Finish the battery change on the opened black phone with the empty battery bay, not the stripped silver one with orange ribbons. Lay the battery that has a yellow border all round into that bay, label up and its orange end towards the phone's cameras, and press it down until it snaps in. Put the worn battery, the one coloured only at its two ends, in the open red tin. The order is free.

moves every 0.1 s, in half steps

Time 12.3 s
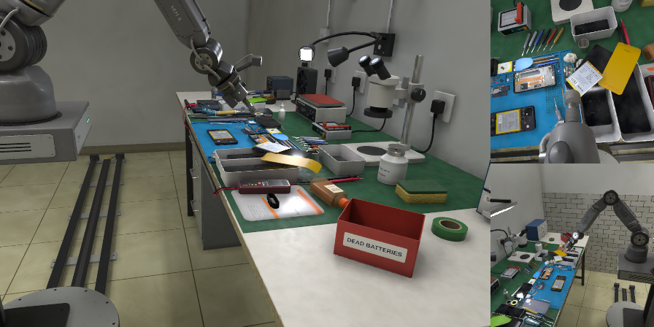C521 R508558505563576518530498405040e427452473

R517518494489502532500
R523522493489502541500
R527524491488500547500
R529524490484500548500
R528526488484500548500
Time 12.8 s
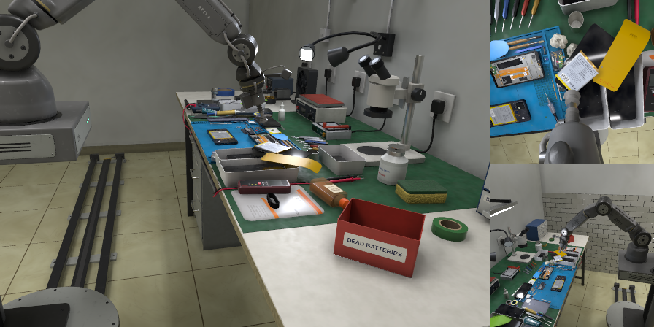C521 R515564502527596507530499405040e431462494

R524524490487500545500
R520520490490502538500
R513514494494502528500
R507510496496500518500
R504504498
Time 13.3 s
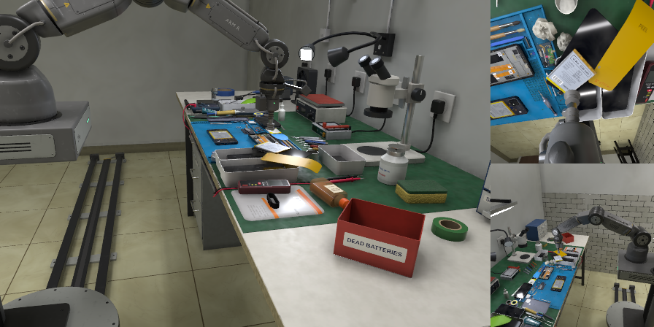C521 R519568501500600500530500404040e441478496

hold
hold
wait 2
R501514502500500500460
R504530503
R508546503
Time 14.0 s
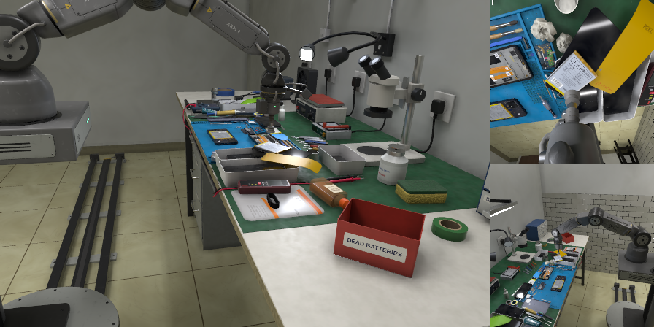C521 R520571501500600500530500404040e442481496

R508556503
R505548502
R501530502
R500514500
hold
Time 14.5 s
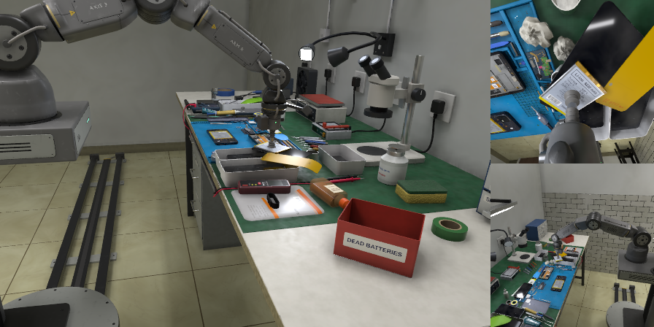C521 R521581501500600500530500404000e445488496

R500502500
hold
R500500500
R500488500
R501474502501500497500
R502452508504496485500
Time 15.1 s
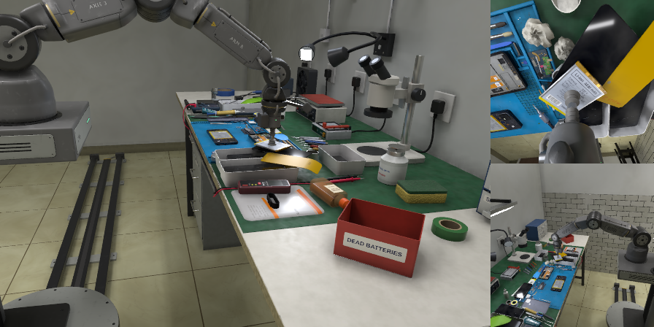C521 R521579502501600500530500404000e445486496

R503434514506494472500
R502432521511492459500
R505440527512490449500
R507444528512490445500
R507446528512490445500
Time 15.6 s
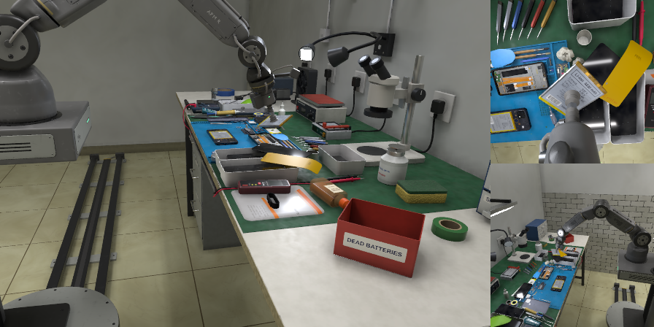C521 R522562508539591511536496407000e433465494

R505450524511490447500
R505454522511492454500
R504464516508496467500
R503478510505496479500
R503490505502498490500
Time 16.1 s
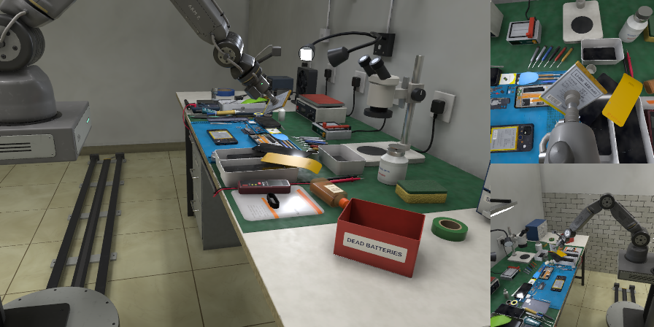C521 R523552513568570521540489409000e431456480

hold
hold
hold
hold
B500496500
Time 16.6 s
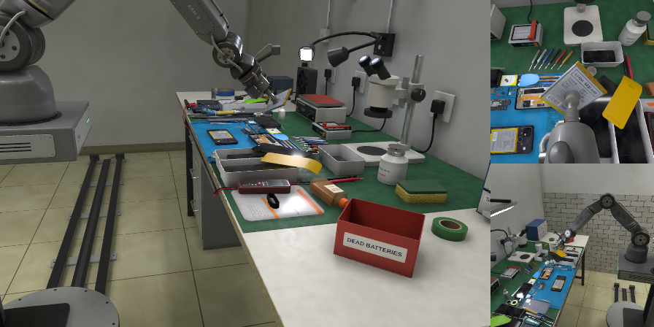C521 R523551513569569521539489409000e430456480

B500488500
B500478500
B500469500
B500462500
B501455500
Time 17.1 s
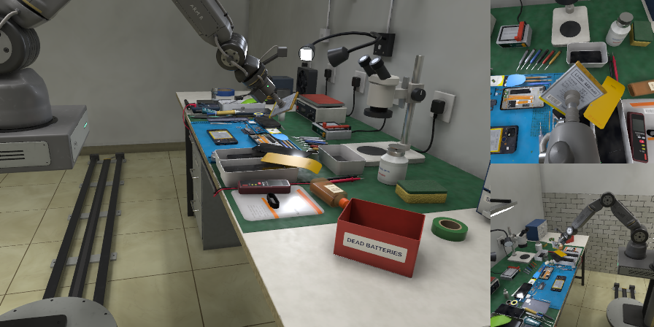C521 R527551498569569521539489409000e434456467

B501449501
B500443501
B500438500
B500435500
B500433500
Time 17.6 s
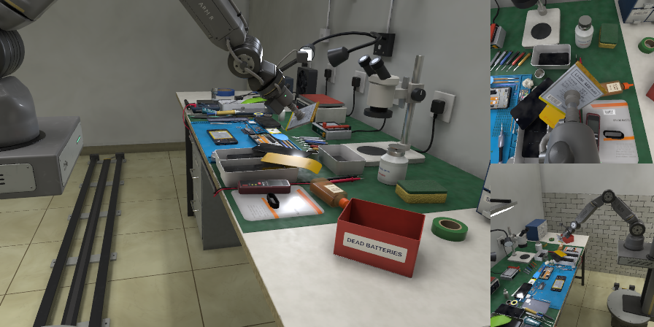C521 R536551466569569521539489409000e442456436

B500431500
B500431500
B500432501
B500435501
B500438500
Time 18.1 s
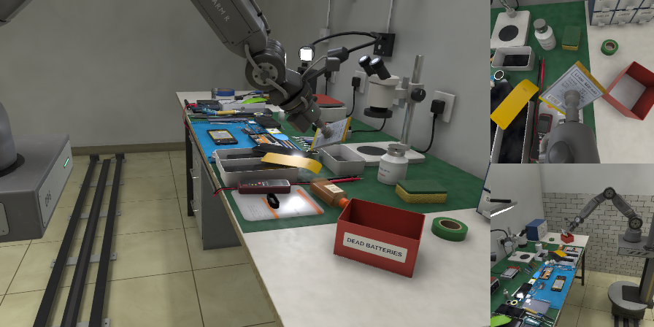C521 R545551430569569521540489409000e452456400

B500442500
B500447500
B500454500
B500461500
B500468501
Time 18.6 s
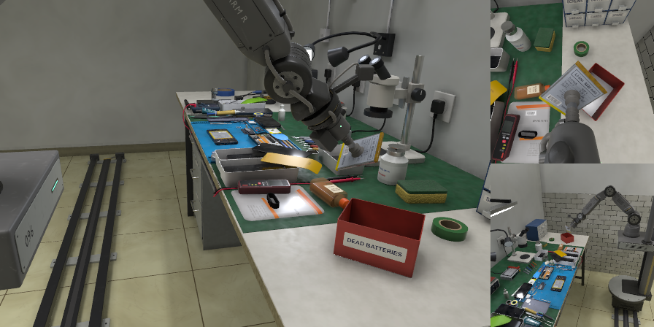C521 R552551407569569521540489409000e459456373

B500477501
B500485500
hold
hold
hold
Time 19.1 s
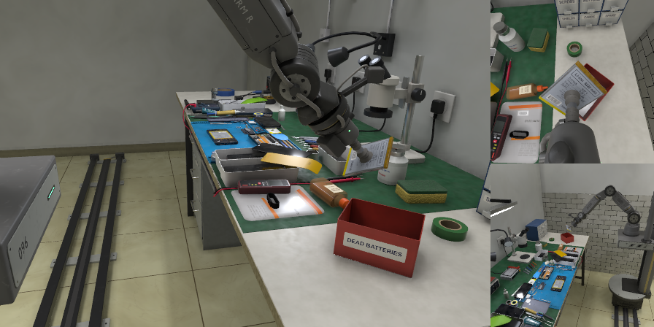C521 R554551400569569521540489409000e461456366

hold
hold
hold
R502504499498500505500
R504510496495500512500
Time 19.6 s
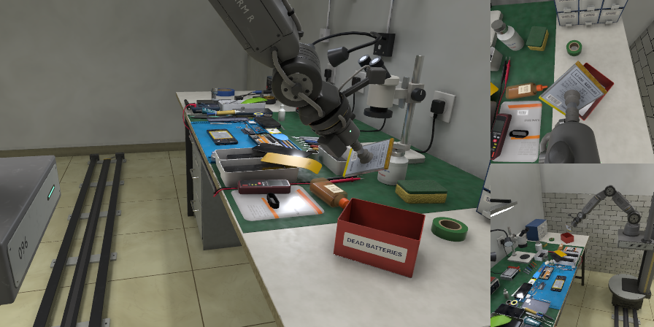C521 R554552400567571521540489409000e461456367

R508518494489498523500
R513526491486498534500
R518530491485496541500
R521534488483496546500
R519536484482496549500
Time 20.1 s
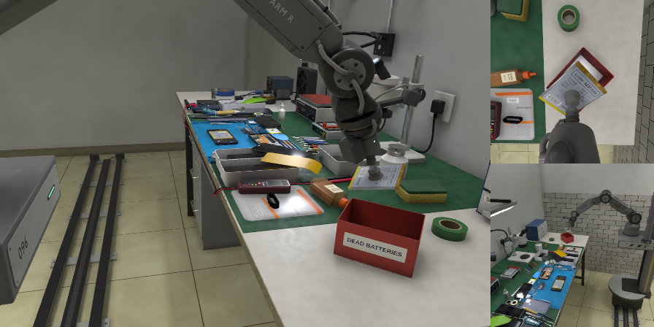C521 R559560397536593511546492412000e465467382

R517536485484496548500
R516532487487496545500
R514528488487496538500
R510520493491496527500
R506510495497498517500
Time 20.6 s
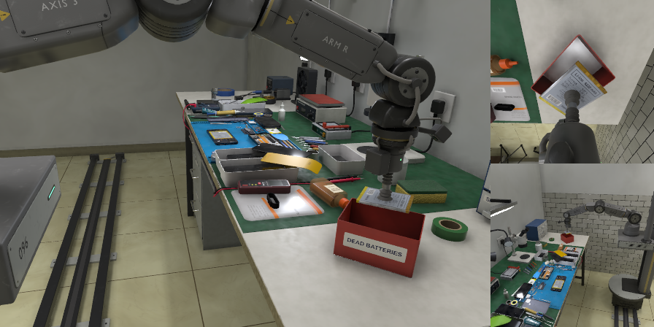C521 R562567394502600500551499414000e478492381

R504504498500500509500
hold
R498500501
hold
hold
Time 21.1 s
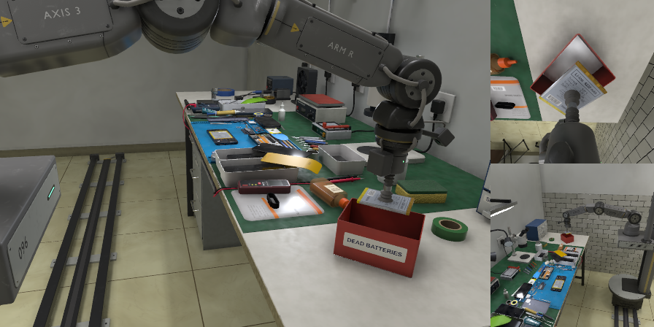C521 R562568394500600500551500414000e479495380

hold
R501508502
R500520504
R501538506
R501554506
R499566503
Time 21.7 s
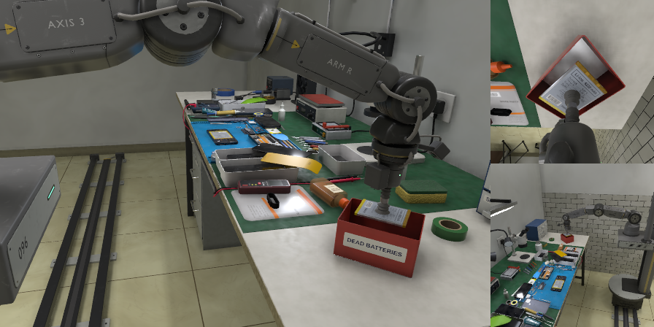C521 R562574395500600500551500414000e480501380

R500570500
R500562500
R500554500
R500536500
R500520500
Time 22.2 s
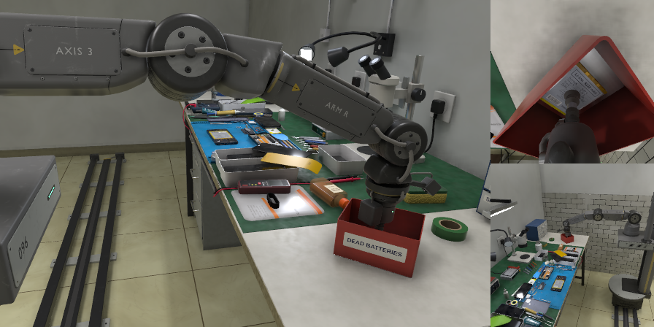C521 R562591395500600500551500414000e481512379

R500508500
hold
hold
hold
R500500500500500500530
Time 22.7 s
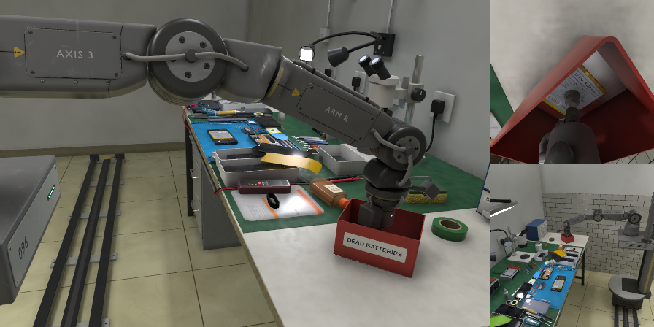C521 R562592395500600500551500414000e482513379

hold
hold
hold
hold
hold
R500494500
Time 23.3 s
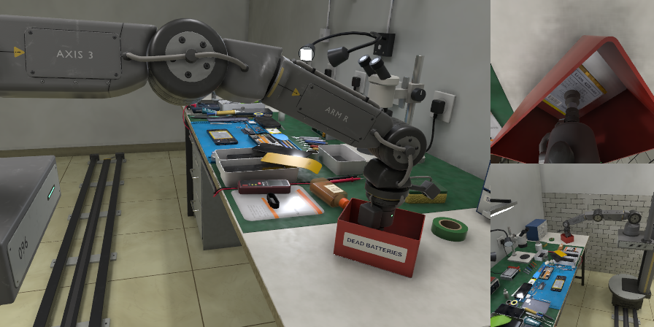C521 R562592395500600500551500414040e482513379

R500486500
R500472500
R500452500
R498432501499500498500
R497416499502500495500
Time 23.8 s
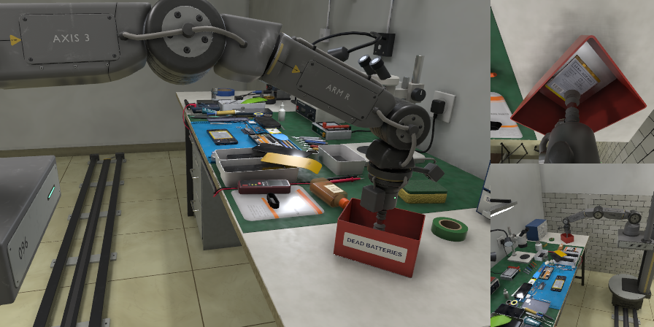C521 R562582395500600500551500414040e481504380

R492416497505500484500
R485428496507500470500e450370520
R478440495511500459500
R474448493513500454500
R470454490513500451500
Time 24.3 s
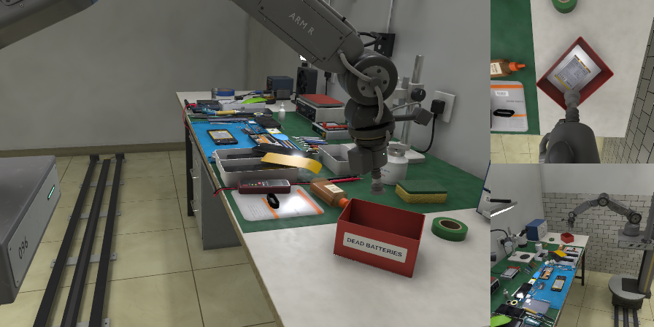C521 R558563394530595509550492414040e468471382

R470458493513500451500
R473460491513502454500
R478466491511502459500
R483472493506500468500
R489480496505500478500
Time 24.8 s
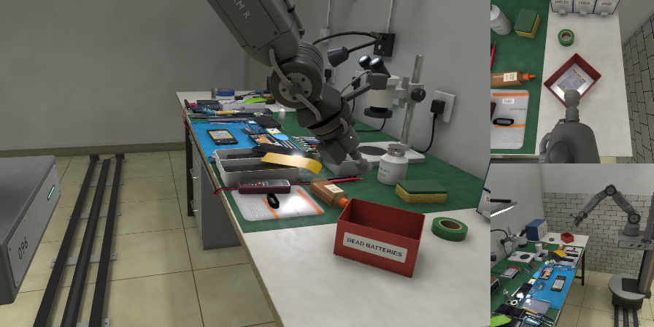C521 R551552392565574517544482412040e460454365

R496488500503500487500
R497496499502500495500
R500500500
hold
hold
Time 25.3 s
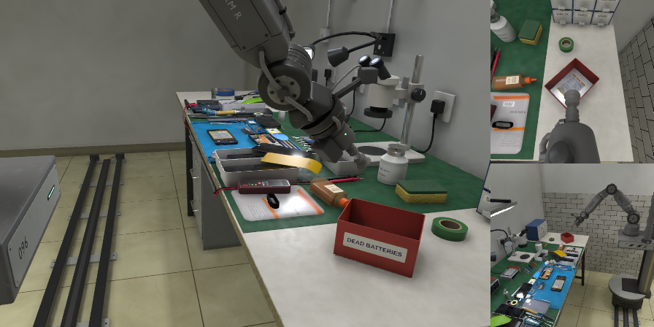C521 R550551392570569518543480412040e459453360

hold
hold
hold
hold
hold
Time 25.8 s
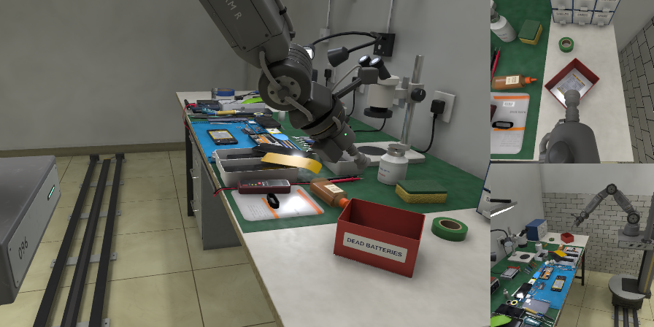C521 R550551392570570518543480412040e459453360

hold
hold
hold
hold
hold
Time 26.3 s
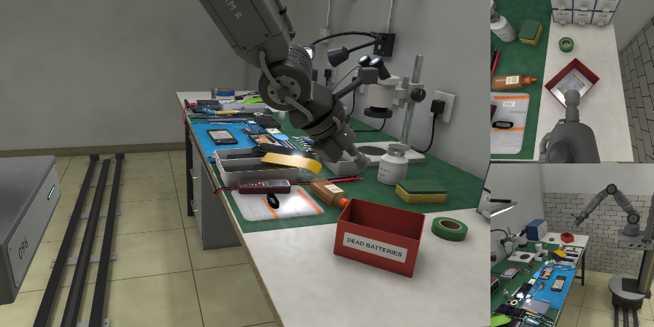C521 R550551392569570518543480412040e459453360

done
